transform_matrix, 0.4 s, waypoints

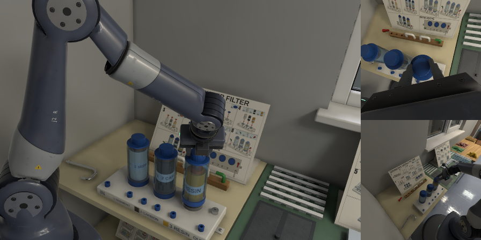R 442 -200 224, 48 28 -83, 51 -86 1, 43. Base. Camera -217 -490 686, 79 42 -45, 50 -87 6
matrix: 0.714 0.507 0.484 0.442 0.423 -0.862 0.278 -0.200 0.558 0.006 -0.830 0.224; gripper: 0.043
base: 0.000 0.000 0.000

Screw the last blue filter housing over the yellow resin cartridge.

matrix: 0.713 0.507 0.484 0.441 0.423 -0.862 0.279 -0.200 0.559 0.006 -0.829 0.218; gripper: 0.033
